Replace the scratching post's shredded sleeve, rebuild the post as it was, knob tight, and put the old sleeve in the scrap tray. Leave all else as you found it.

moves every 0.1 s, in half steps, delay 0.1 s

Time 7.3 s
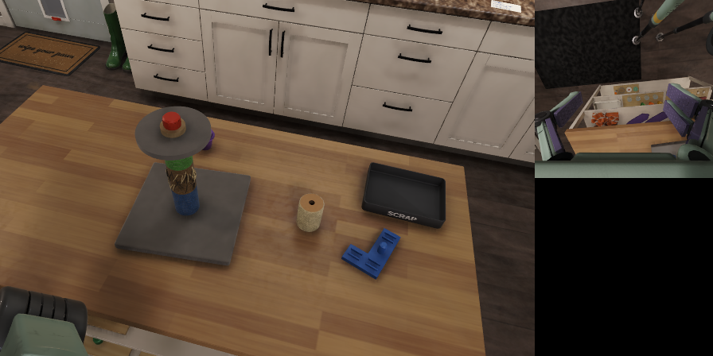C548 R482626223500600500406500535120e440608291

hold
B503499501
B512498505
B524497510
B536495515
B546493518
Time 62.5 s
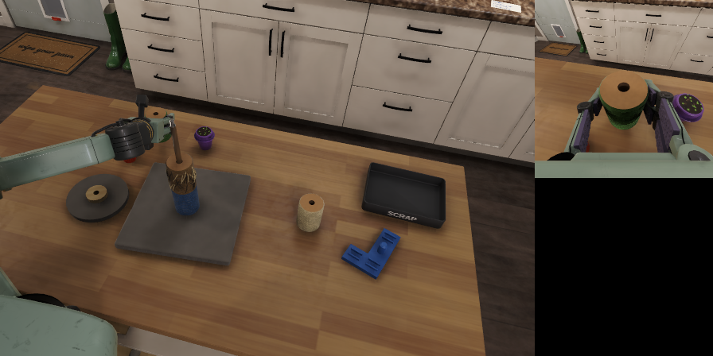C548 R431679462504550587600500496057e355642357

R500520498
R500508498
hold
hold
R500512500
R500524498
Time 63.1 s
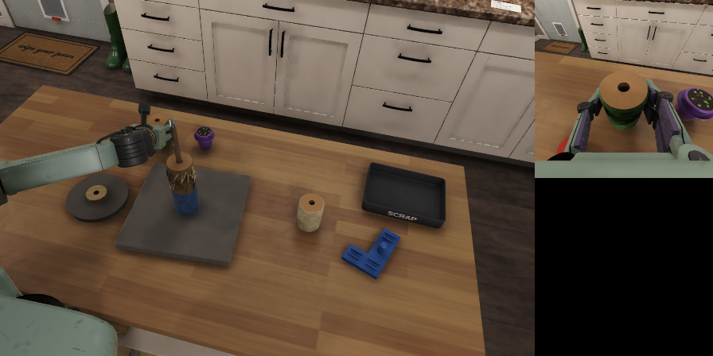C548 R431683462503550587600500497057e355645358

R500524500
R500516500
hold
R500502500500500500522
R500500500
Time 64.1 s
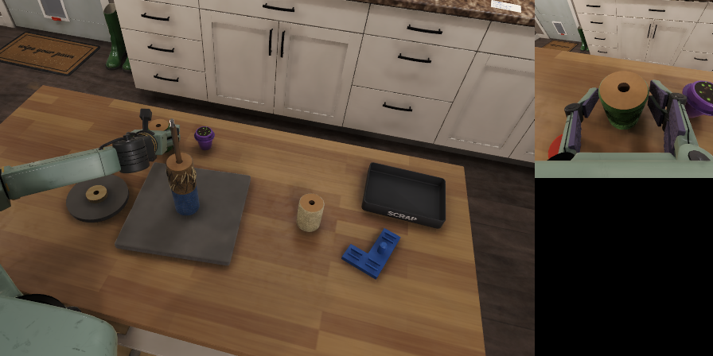C548 R432687462503550587600500497079e355648359

hold
R499482487
R499460471500500500509e492466482
R497434454500502500500
R493420443500506500500
R478416439500518500500
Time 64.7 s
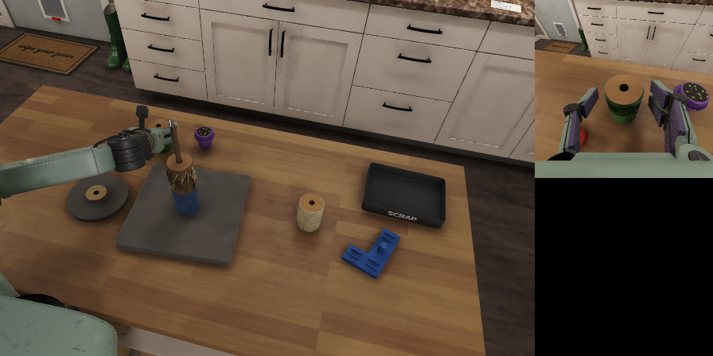C548 R431680457503550587600500496084e353642355

R465418438498530501500
R460424437498538501500e449460379
R463428431498540500500
R469442425498540500500
R476458418500540500500
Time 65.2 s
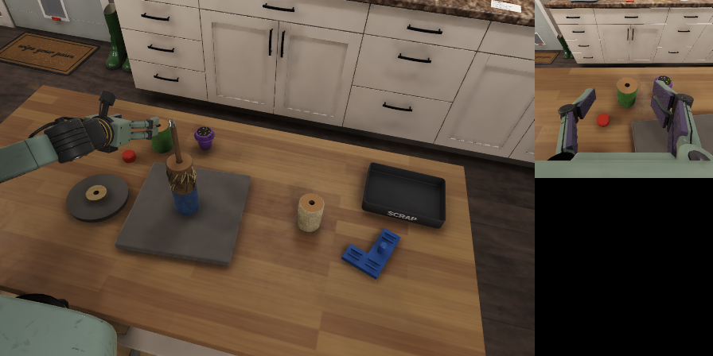C548 R423659440525551582596500471088e341632328

R485476408500540498500
R493492400500540498500
R499504393500542498500
R504512390502542499500
R514516398500542498500
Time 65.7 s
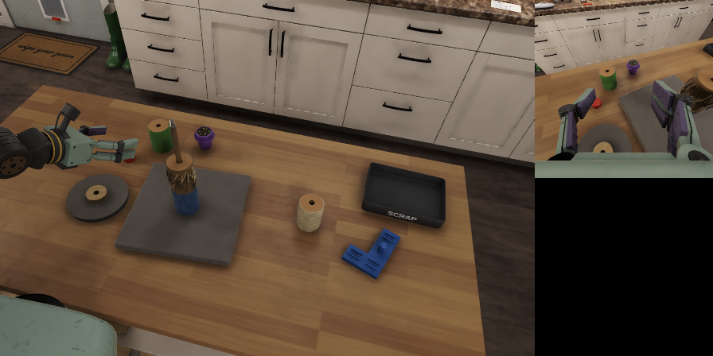C548 R419654415551551569580500440088e333645304

R529516412500542498500
R557514444498540500500
R579512470498540500500
R593512489498536500500
R588512501500528500500
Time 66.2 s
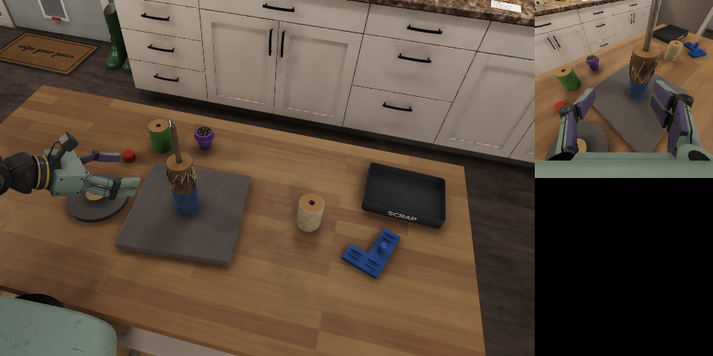C548 R430657396573550547554500416088e332664305

R565508505500518500500
R539506507
R515502506
hold
hold
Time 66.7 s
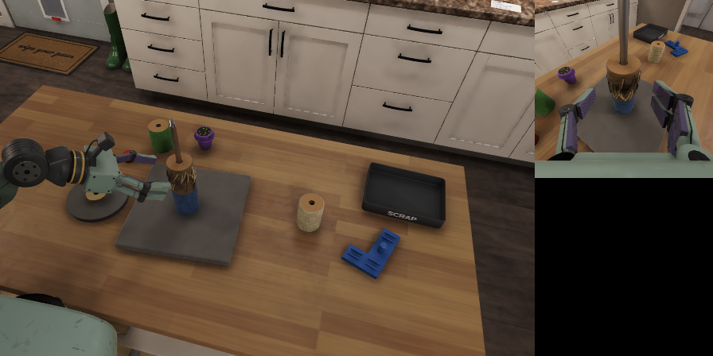C548 R445659397579550536541500409089e334662319

hold
hold
R519504509500500500485
R537508519
R552512525
R556514526
